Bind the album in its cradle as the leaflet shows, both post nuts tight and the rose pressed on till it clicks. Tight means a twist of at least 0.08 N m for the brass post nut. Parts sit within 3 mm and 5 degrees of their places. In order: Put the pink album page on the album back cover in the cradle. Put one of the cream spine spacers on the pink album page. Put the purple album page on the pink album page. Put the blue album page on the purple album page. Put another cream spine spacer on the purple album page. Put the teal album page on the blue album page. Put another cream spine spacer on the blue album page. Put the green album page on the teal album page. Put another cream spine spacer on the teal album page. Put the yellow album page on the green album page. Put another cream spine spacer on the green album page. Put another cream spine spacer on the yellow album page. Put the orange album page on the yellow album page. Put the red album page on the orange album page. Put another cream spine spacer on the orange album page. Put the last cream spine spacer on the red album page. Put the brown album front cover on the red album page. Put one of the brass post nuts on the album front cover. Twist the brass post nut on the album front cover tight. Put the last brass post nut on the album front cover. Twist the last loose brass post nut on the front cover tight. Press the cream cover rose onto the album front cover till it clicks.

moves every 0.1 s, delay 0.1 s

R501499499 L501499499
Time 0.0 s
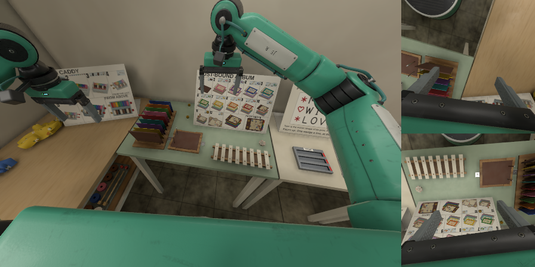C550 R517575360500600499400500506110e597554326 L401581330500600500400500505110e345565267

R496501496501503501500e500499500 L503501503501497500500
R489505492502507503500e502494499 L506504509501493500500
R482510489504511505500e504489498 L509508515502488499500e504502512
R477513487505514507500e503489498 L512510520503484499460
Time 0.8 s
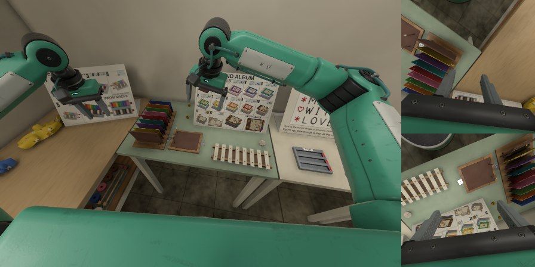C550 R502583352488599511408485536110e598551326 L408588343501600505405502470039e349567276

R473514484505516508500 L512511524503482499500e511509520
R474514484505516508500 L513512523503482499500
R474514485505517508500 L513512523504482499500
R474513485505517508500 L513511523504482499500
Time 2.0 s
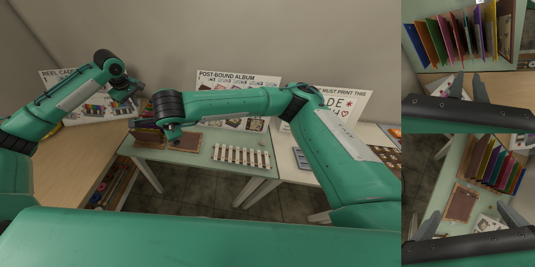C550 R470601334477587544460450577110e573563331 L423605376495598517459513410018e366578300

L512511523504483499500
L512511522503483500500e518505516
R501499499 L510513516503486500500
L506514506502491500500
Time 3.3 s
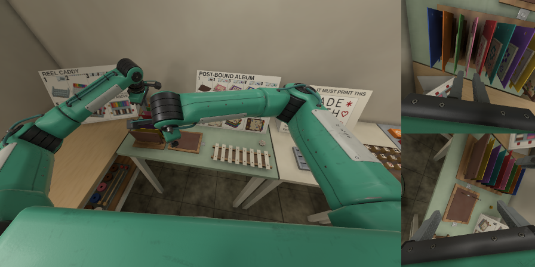C550 R469601334478587544461450577110e572563331 L428615387489597520490519402018e375584308

R502499498
hold
R501499499
L501501500
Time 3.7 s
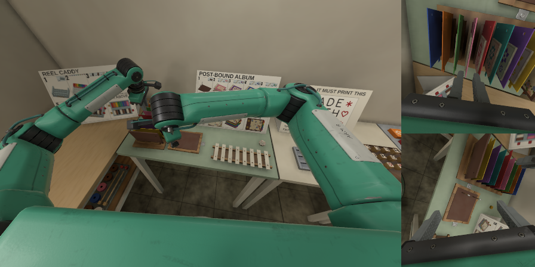C550 R470601334478587544461450577110e572563331 L428615387489597520490519402018e375584308

L500509503501499499500
L499518506
L499524507
L500525506
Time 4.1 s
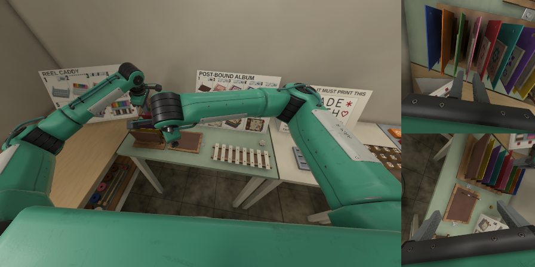C550 R470601334478587544461450577110e572563331 L428621389490597521491520402018e375586308

L501521504
L502516502500500500500
L501508503497500501500
L501501503495500501500
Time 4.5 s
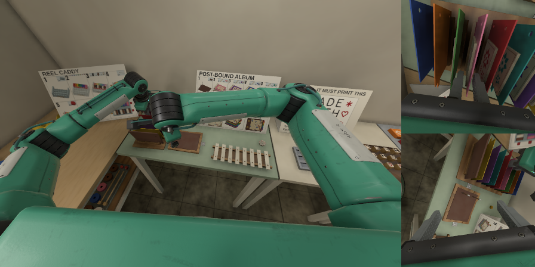C550 R470601334478587544461450577110e572563331 L428630391490598520491519402018e377590308

hold
hold
L500498498500500500482
hold
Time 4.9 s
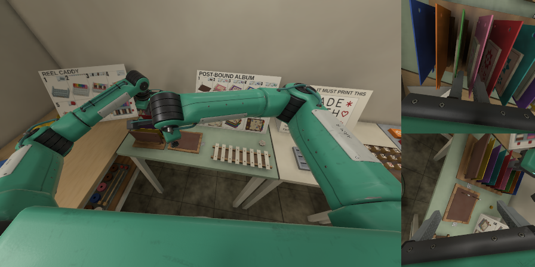C550 R470601334478587544461450577110e572563331 L428630392489598516491515402018e379589310

hold
hold
hold
L501490498
L501476496e498489503
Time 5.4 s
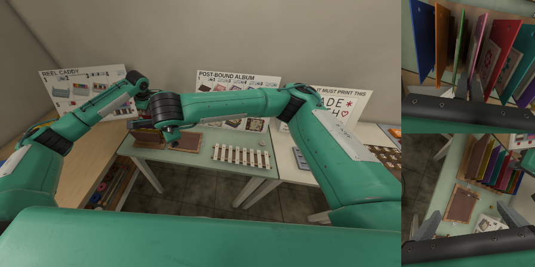C550 R470601334478587544461450577110e572563331 L428630392489598516491515402005e379589310

L501461495
L500450496
L501447496500501499500
L503447495500504498500e498471507
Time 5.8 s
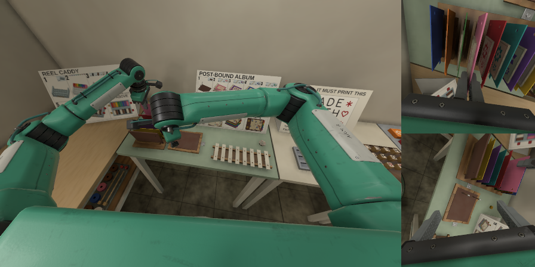C550 R470601334478587544461450577110e572563331 L428615391490598516491515402005e378583311

L505461494501508497500e493472502
L506481493501513494500
L508495492501516492500
L509498492501517491500
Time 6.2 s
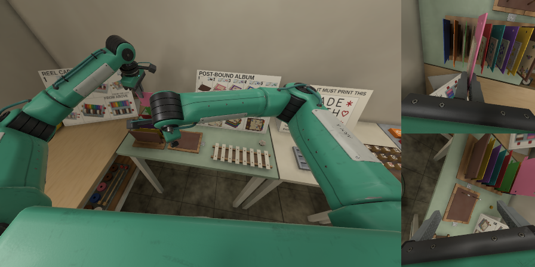C550 R470601334478587544461450577110e572563331 L429599389495598518483517403005e375574311

L510499492502517492500
L510499491502517492500
L510499491501517492500
L509499491501517491500
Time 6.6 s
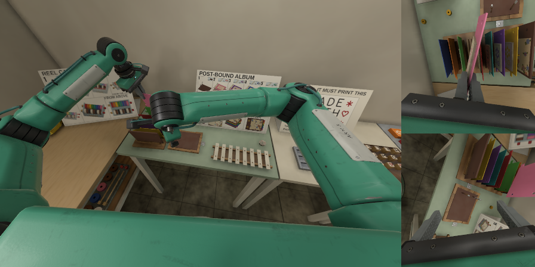C550 R470601334478587544461450577110e572563331 L433598385514597519458523412005e371576307

L509499491502516491500
L509498491502516492500
L509498490501517492500
L509498490501517492500
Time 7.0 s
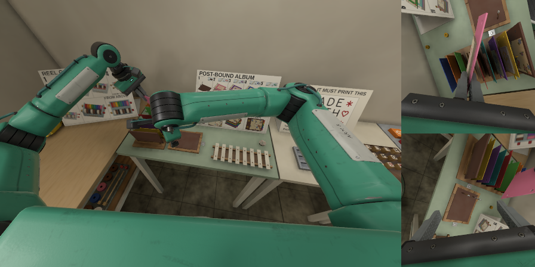C550 R470601334478587544461450577110e572563331 L437598382529594516443531424005e369579304

L509499490502517492500
L508498491502517492500e499504497
L508498490501516492500
L509499489501516492500
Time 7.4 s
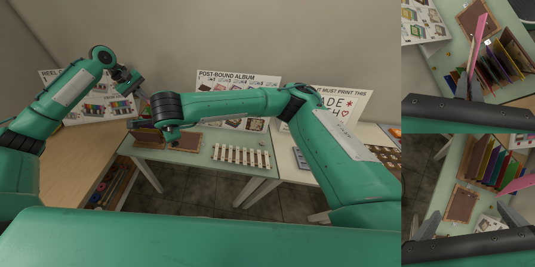C550 R470601334478587544461450577110e572563331 L441598378546589508428542444005e368581302

L510499489501517491500
L510498490502517492500
L511499489502517492500
L513499488501517492500
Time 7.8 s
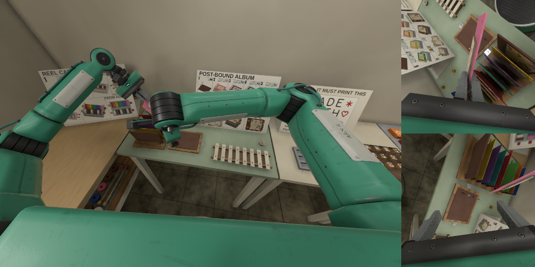C550 R470601334478587544461450577110e572563331 L444598374557582496422552465005e368585301

L514500488501517492500
L514501488502516492500
L514500488502516492500
L514500488501517492500
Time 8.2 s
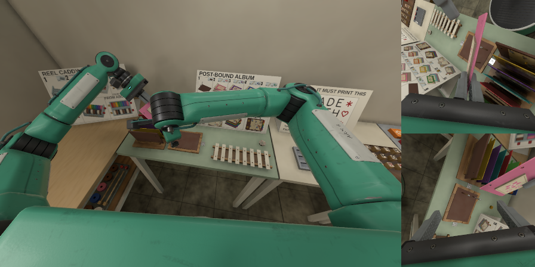C550 R470601334478587544461450577110e572563331 L449598370564575484423562484005e372589303

L514500488501517492500
L514501488501517492500
L513500488502517492500
L513500487502516492500
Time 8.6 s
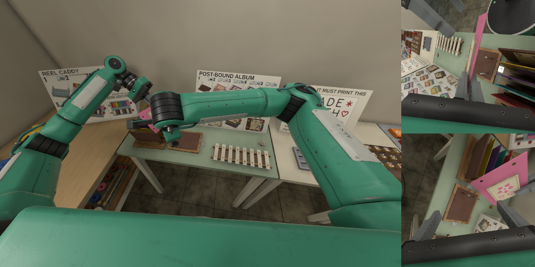C550 R470601334478587544461450577110e572563331 L456599365567567467431572507005e377593306

L514500487501516492500
L513501488501517492500e514502510
L513501488502517492500e509494510
L512501488502517492500e506488511
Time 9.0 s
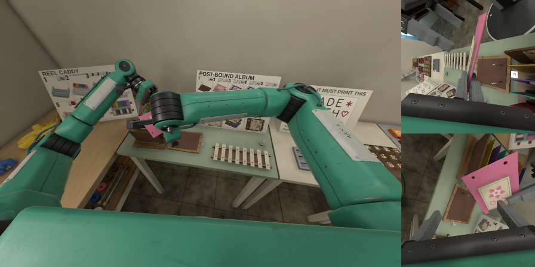C550 R470601334478587544461450577110e572563331 L461600360565560453443579522005e382595310

L512500488502517492500e509491511
L512500488502516492500e510492511
L516503486501516493500e513496511
L522506483501515493500e517504510
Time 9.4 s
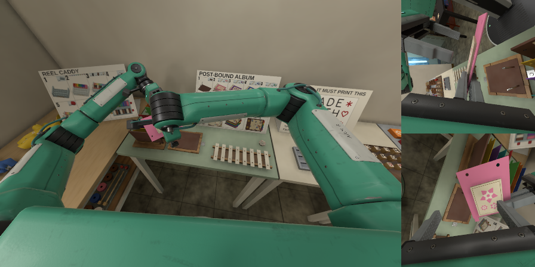C550 R470601334478587544461450577110e572563331 L466601355558554439461584537005e385591314

L524509482501511495500
L522510484501505497500
L516507489500502499500
hold
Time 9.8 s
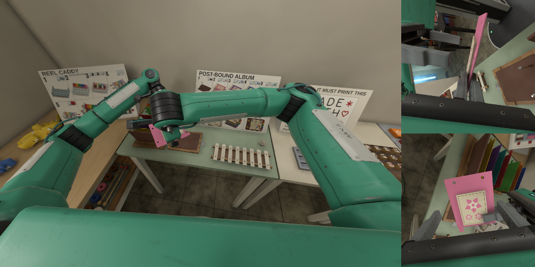C550 R469601334478587544461450577110e571563331 L476604348550550429478586545005e391594316

L502500499
hold
hold
hold
R499506501
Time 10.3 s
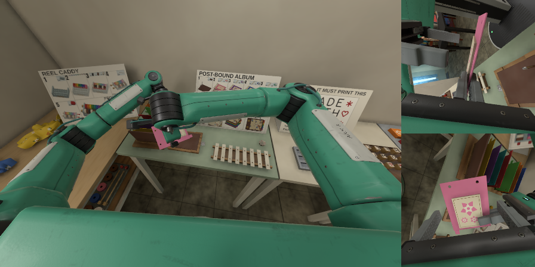C550 R469601334478587544461450577110e572563331 L477605347549550429478587545005e392595317

R497513504
R496515505501501500500
R497514505
R498511504
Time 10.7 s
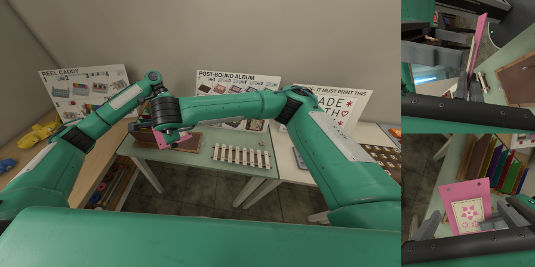C550 R468606335478587545461450577110e571566331 L477605347549550429478587545005e392595317

R499508503
R500504502
hold
R501499499
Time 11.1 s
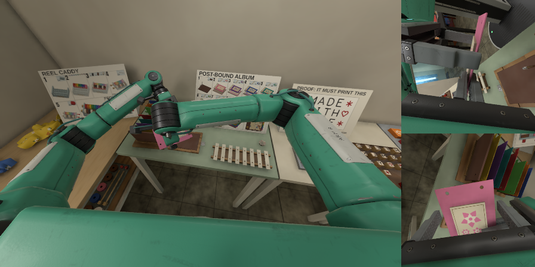C550 R467610337478586545462450577110e570568331 L477605347549550429478587545005e392595317

R501499499500500501484
R501499499
hold
hold
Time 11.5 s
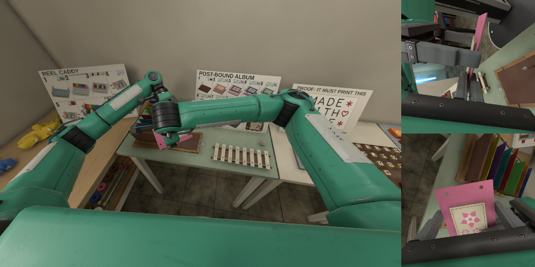C550 R467610337477586545462450577099e570568331 L477605347549550429478587545005e392595317

L501499499501500500515
L501499499501500500513
hold
hold
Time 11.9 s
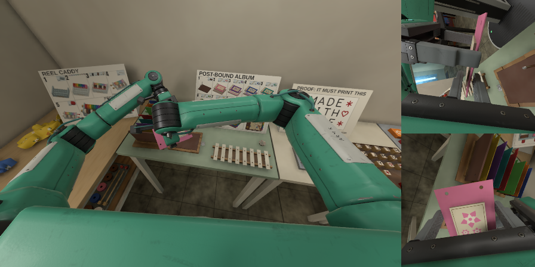C550 R467610337477586545462450578099e571568331 L477605347549550429478586545018e392595317

L500498500
L496492509e503491506
L490486519500499500500e502480510
R504502503497503499500 L482483528499496502500e500476510
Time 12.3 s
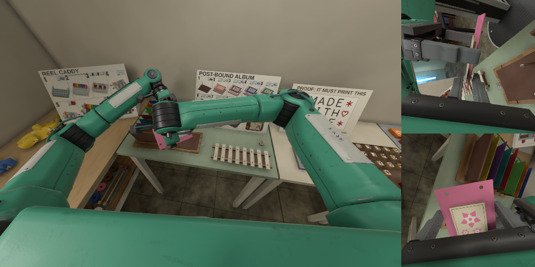C550 R467610337477586545462450578099e571568331 L476603350550550429478586545018e392593317

R508506507494507499500 L475484531499493504500e498480506
R510509510491510499500 L472492525499489505500e491487499
R512511513489512499500 L472501517499485507500
R513511513489513499500 L474505513499483508500
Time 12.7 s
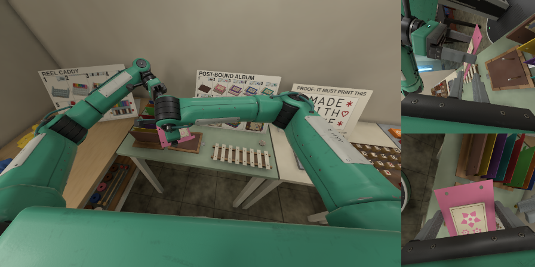C550 R470613341484591538471459586099e571570330 L464599362556552435467585540018e389585319

R514511513489514498500 L477504511499483508500
R514511513489514498500 L481504509499484507500
R513511514489513499500 L484504507499484507500
R513511514489513499500 L488503504499483508500
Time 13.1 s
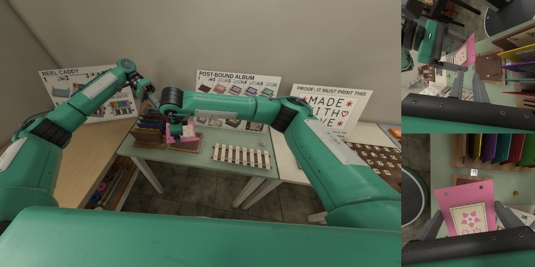C550 R476619348493597524489476596099e572574330 L454602367564558449449581527018e380583313

R513511513488513498500 L492502501499483508500
R513511512488513498500 L494502500499484508500
R512510512490513499500 L495502500499484507500
R509511510493510499500 L496502500499487506500
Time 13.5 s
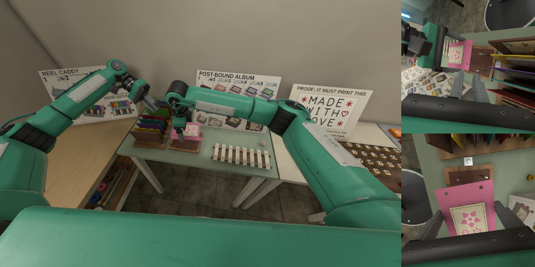C550 R481624354499600506509494599099e572577329 L450603368568565465434574511018e372581307

R506512505495506499500 L497501499499491504500
R503508502 L499500499500495502500
hold
hold
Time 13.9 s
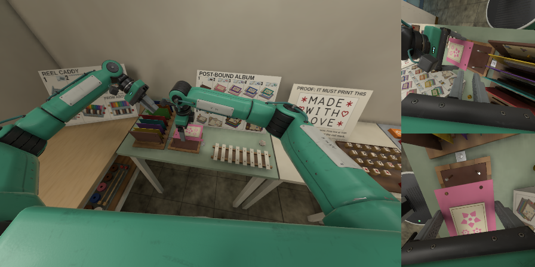C550 R483628357500600500517500599099e572580328 L449604369568568473430571502018e368580303

hold
R491503501 L488498499499496502500
R482507503 L474498500499492504500
R486506501500500500500 L464498501499488505500
R496503500 L462498501499485507500
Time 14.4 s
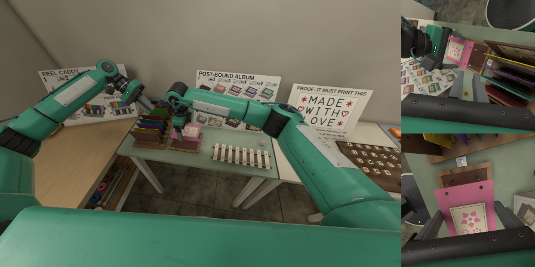C550 R479630358500600500517500599099e567580329 L443604369567570476427569497018e365579299

R502503500 L468498500499484508500
R503506499 L476499500499484508500
R501512499 L483502500499484508500
R500516499 L490503500498483507500
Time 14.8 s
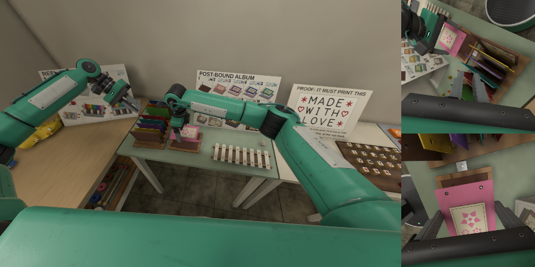C550 R478632358500600500517500599099e567581328 L430604369564576489424561480018e358575290

R501518499 L496503500498483507500
R501518499 L501503499499484508500
R501518499 L502502499499484508500
R501517499e496513496 L502502499499484508500
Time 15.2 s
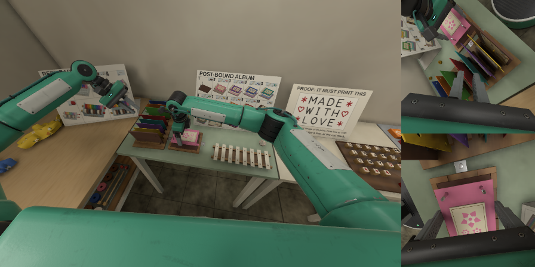C550 R478640358500600500517500599099e566585327 L426606370555584504425551457018e354573286

R501511499 L501503498499484507500
R501505499500500500514 L501503498499484507500
L501503498499484508500
R501497498 L501503498498484508500
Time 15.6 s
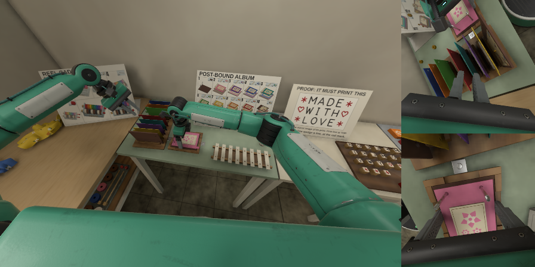C550 R478646358500600500517500599099e566589326 L426607370543589514433542438018e353571284

R505489497 L501503498498483507500
R511481495 L501503498499483507500
R525482488500501500500 L500503497499484508500e504496508
R539488482 L501503497498484508500
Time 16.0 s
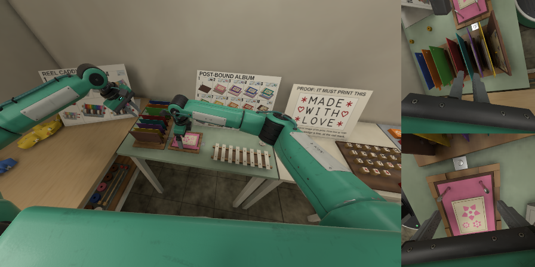C550 R480642357500600500517500599110e569587327 L426609369528594521447533422018e354571286

R545492481 L502502498499484508500
R545492480500501500500 L501502497499484508500
R545493479 L499503497498484508500
R545494480 L500503496498484508500
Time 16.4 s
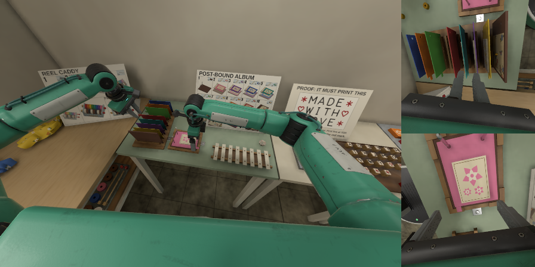C550 R498637350500600500518500598110e588586324 L426611368511597523465526410018e356569290

R544498480500500500500 L501502496499484508500
R542502481 L501503496499485507500
R533506485 L500507494499489505500
R522507490 L499510492500493503500
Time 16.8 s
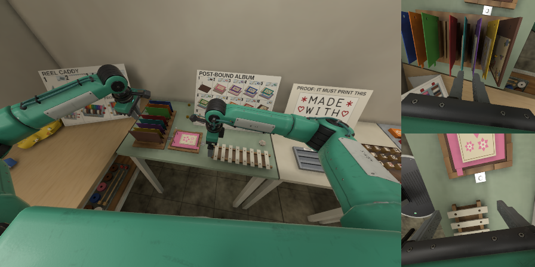C550 R517637341500600501518499598110e607586318 L426612367494598521485520403018e359570295

R511504494 L499507493
hold
L501500499
hold
